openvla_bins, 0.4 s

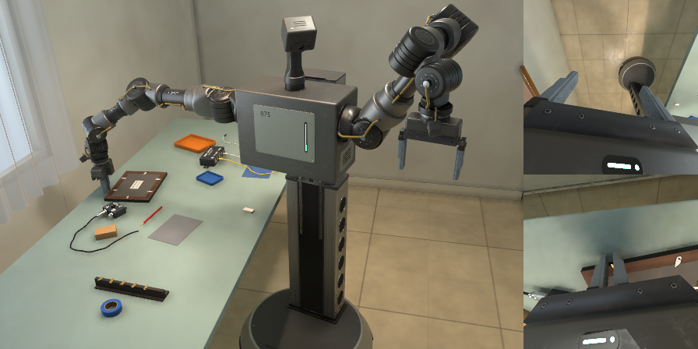R -643 63 2143, 5 88 47, 15 -47 87, 10. L 375 -14 1161, 5 88 47, -87 -19 46, 110. Base. Camera 1048, -5 -88 -47

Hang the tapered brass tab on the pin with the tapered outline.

128 128 130 128 128 128 24 128 128 128 128 128 128 255 128 128 128
